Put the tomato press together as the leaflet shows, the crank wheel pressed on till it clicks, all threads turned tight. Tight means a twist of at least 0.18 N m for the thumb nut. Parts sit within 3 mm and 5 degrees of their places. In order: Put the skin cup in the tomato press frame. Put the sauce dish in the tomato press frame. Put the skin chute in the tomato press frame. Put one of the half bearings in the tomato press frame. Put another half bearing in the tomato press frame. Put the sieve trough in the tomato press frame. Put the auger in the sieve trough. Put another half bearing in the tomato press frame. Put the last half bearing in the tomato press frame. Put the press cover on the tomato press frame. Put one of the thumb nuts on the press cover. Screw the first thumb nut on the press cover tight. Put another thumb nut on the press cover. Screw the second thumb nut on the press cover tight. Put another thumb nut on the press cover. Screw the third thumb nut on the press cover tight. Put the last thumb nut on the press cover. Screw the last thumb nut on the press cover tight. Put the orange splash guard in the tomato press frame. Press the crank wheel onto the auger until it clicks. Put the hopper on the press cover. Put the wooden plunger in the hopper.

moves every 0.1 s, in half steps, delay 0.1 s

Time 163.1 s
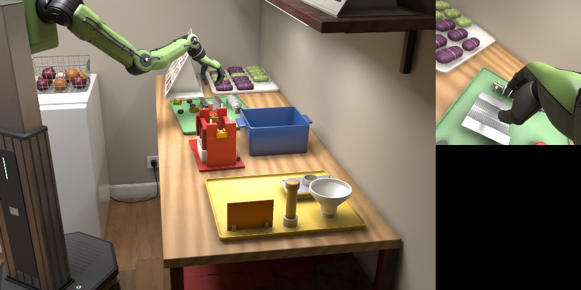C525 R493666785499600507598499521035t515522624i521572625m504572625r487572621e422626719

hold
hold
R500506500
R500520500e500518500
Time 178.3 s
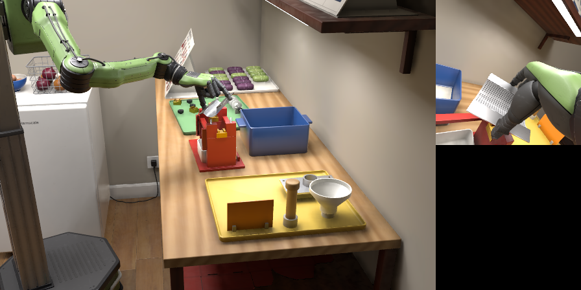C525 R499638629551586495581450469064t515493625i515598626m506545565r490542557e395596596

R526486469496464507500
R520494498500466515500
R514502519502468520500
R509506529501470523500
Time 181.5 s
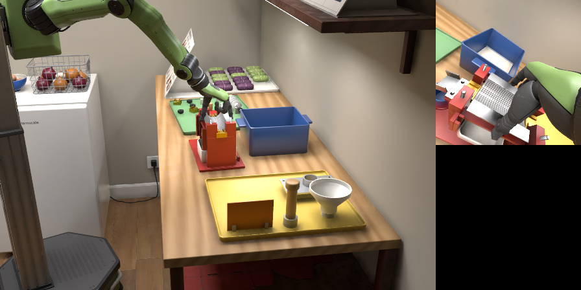C525 R498659647499600507598500518064t515493624i515597626m506545565r490542557e428556626

hold
Rt500506501
hold
R498502501t500507501
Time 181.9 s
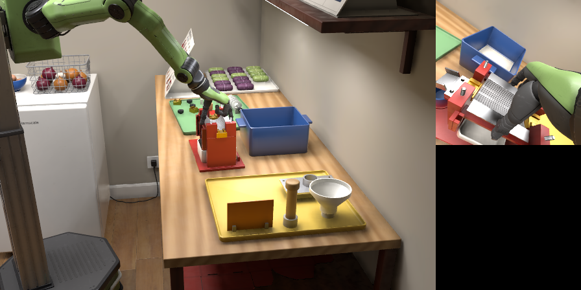C525 R498659647499600507598500518064t515492624i515597626m506545565r490542557e428557626

hold
Rt500504501i500496501
Rt500500501i500499500
Rt500498500i500501500
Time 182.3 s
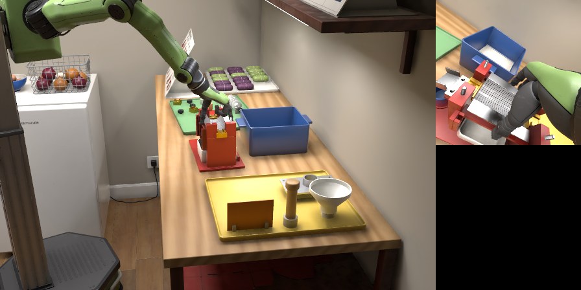C525 R498660647499600507598499518064t515492624i515598626m506545565r490542557e428557625

Rt500497499i500502500
Rt500496499i500504500
hold
Rt500499500i500502500
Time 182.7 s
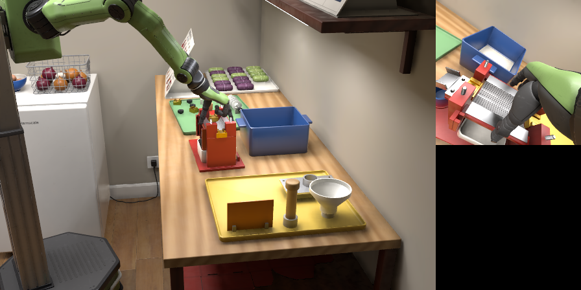C525 R498660647499600507598499518069t515488623i515601625m506545565r490542557e428557625

Rt500501500i500503499m500499503r500499503
Rm500499504r500499504
Rm500499505r500499505
Rm500500505r500499505
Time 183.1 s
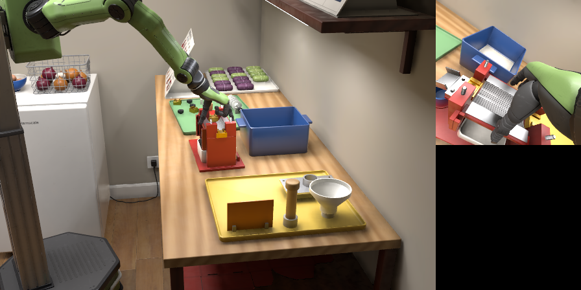C525 R498660647499600507598500518070t515489623i515603624m506544569r490541561e428557625

Rm500500505r500499504
Rr500500503
Rm500500502r500500502
hold
Rm500500501
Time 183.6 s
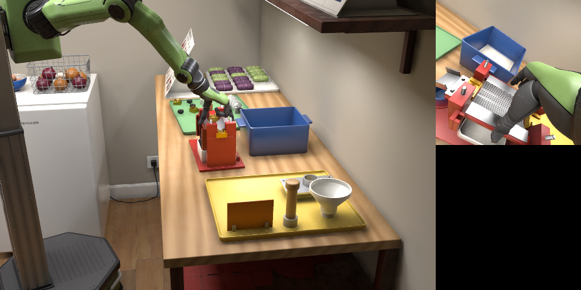C525 R498660647499600507598500518069t515489623i515603624m506544574r490540566e428557626

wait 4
R500494500502500499500
R500480500506498498500
R499464498510494497500
R499450496515488495500
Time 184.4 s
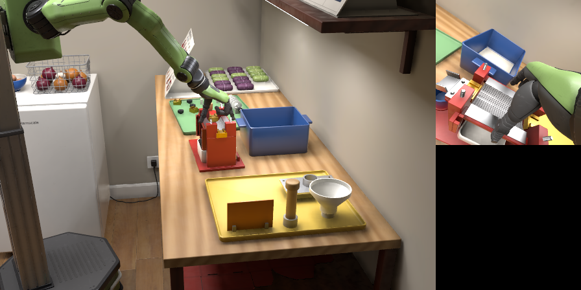C525 R498655647500599512598497521069t515489623i515603624m506544574r490540566e426556622

R497454497516488497500
R498474499
hold
hold
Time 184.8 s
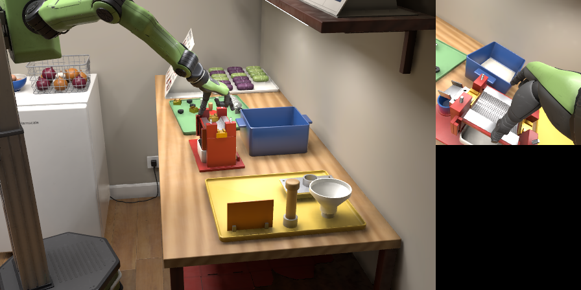C525 R498650647501598518597495525069t515489623i515603624m506544574r490540566e422556616

hold
R517480480500506485500
R535460463498510473500
R542450452497512470500
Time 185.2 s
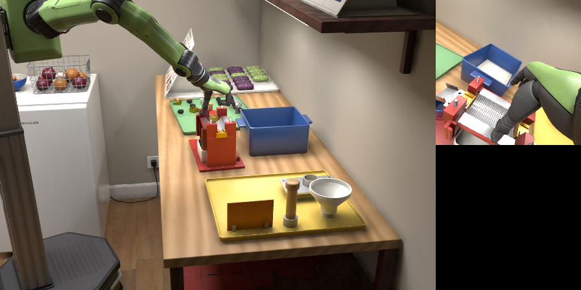C525 R502646643511598518597486522069t515489623i515603624m506544574r490540566e419557612

R539450449497514468500
R538450445497516468500
R533450442495518468500
R530452439495520468500
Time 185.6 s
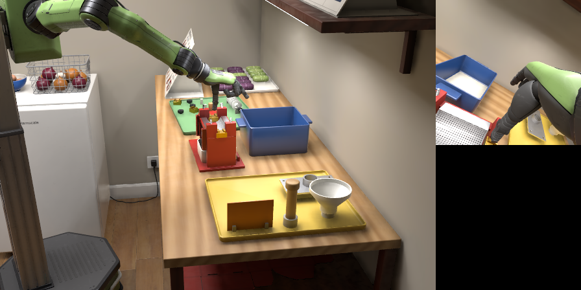C525 R512634629537592511592462510069t515489623i515603624m506544574r490540566e413561604

R525456438495522470500
R522460435494524473500
R519464436495526475500
R513472438495530476500
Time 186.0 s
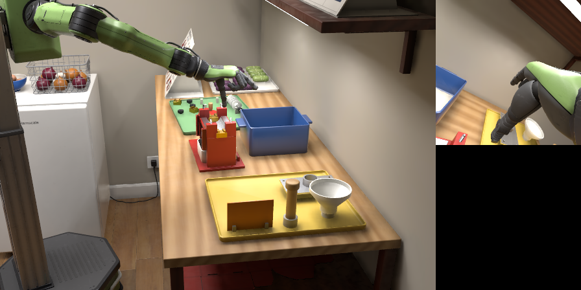C525 R517626617554584501584446498069t515489623i515603624m506544574r490540566e406570597

R507478439494532479500
R502486443495534483500
R499496448497536488500
R495508462498536494500
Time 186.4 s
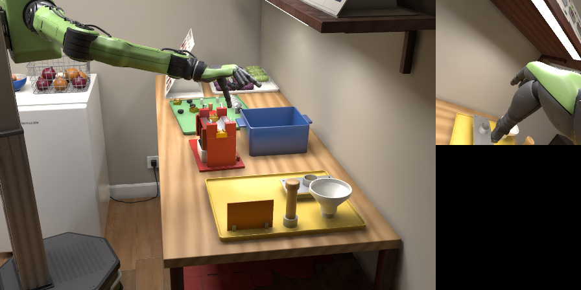C525 R518623603562577482574436478069t515489623i515603624m506544574r490540566e401585594

R495518476502536499500
R496528499504536507500
R494532521506532515500
R495534552511526522500
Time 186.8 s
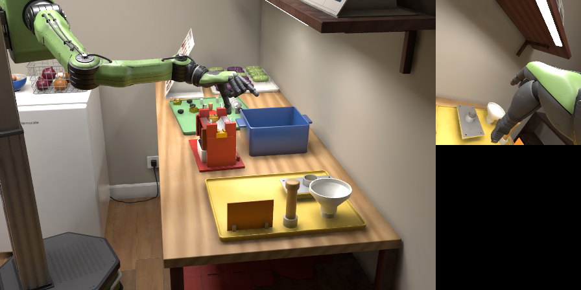C525 R516630602552580472570441460069t515489623i515603624m506544574r490540566e403607602

R493532575512520528500
R494524593513510530500
R495514602512502528500
R496504606514496527500
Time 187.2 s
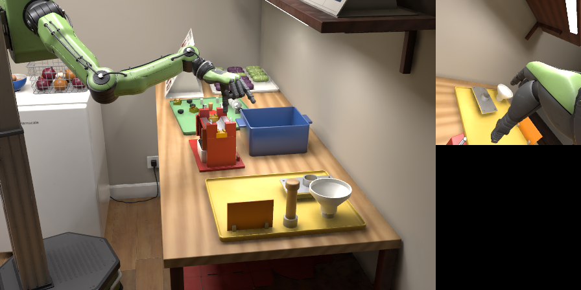C525 R515635621533592476576460449069t515489623i515603624m506544574r490540566e412620620

R494496606512492526500
R494488606511488524500
R494482606511486522500
R492474605510484520500
